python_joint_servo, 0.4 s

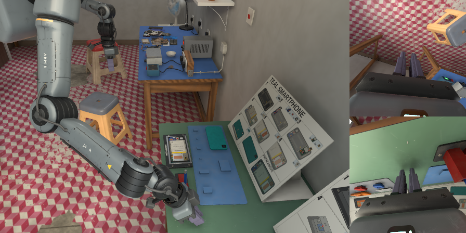R joints -29 9 80 75 -48 -30 22, 18 -728 27, 34 -40 -85, 76 64 0, 13. L joints 74 18 -102 85 -72 -13 118, 455 71 136, -1 0 -100, 62 79 -1, 15. Torso joints 589. Base. Camera -405 -906 721, 68 44 -58, 56 -83 3
right.servo_j([-0.505, 0.154, 1.402, 1.301, -0.841, -0.517, 0.386])
right.gripper.move(0.013)
left.servo_j([1.292, 0.312, -1.778, 1.482, -1.256, -0.232, 2.068])
left.gripper.move(0.015)
torso.move(0.589)
base.move(0.000, 0.000, 0.000)

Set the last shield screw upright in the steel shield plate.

right.servo_j([-0.521, 0.206, 1.382, 1.302, -0.956, -0.678, 0.507])
right.gripper.move(0.010)
left.servo_j([1.292, 0.310, -1.777, 1.481, -1.256, -0.232, 2.068])
